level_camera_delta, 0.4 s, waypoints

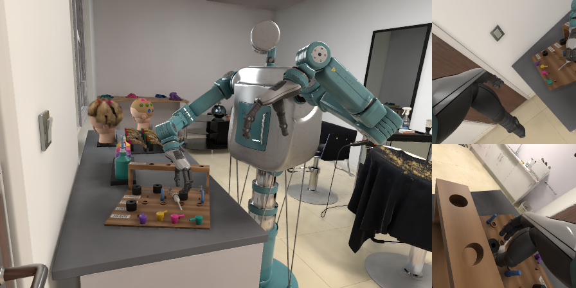R -105 415 997, 0 100 0, 58 0 -81, 44, tips 15 17 124, 24 76 126, 6 76 125. L 139 138 723, 0 100 0, 93 0 36, 96, tips 15 12 123, 21 -106 124, 4 -106 125. Base. Camera 476, 1 24 97, 100 -6 0

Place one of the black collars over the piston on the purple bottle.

R505529504500499500490t500506500i500493500m500494500 L500500500
